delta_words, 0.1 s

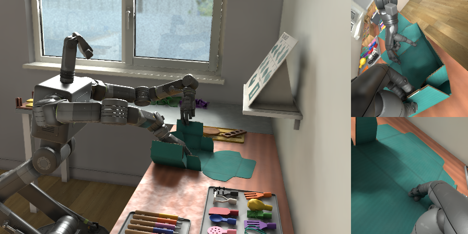R 37 714 1579, 3 99 10, 99 -2 -12, 91, tips 17 -5 125, 23 101 125, 6 101 125, -10 40 66, -21 39 60. L 82 616 1832, 12 99 -6, 24 3 97, 0, tips 14 -39 124, 24 -51 124, 3 -53 125, -10 -43 56, -22 -42 51. Base. Camera 731, 1 30 95, 100 -4 0

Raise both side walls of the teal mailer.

R left 1 up 13 away 8 tipleft 1 close 10t502503501i500500500m500486501r500500500l500500500 L left 2 down 1 near 6 ccw 1t504482493i498506497m502512493r500500500l500500500 B500500500
